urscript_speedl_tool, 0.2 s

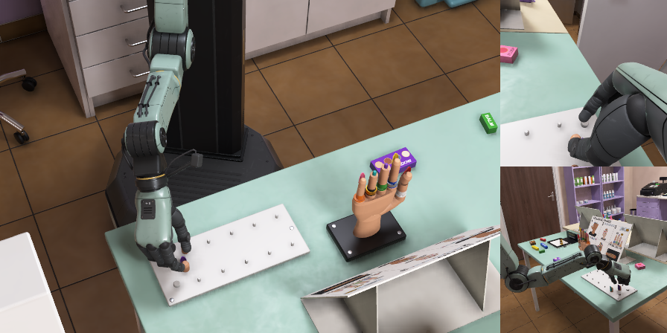R -120 1497 911, 37 92 -10, -25 0 -97, 15, tips 19 33 148, 21 80 150, 8 52 89, -13 48 79. Base. Camera 1562, 1 79 61, 100 -1 0

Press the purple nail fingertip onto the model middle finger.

speedl(in_tool([-0.006, 0.001, 0.010, 0.29, 0.26, -0.61]), a=5)
rq_move(224)
set_thumb([0.000, 0.000, 0.000])
set_index([0.000, 0.000, 0.000])
set_middle([0.000, 0.000, 0.000])
set_ring([0.000, 0.000, 0.000])
set_base([0.000, 0.000, 0.00])
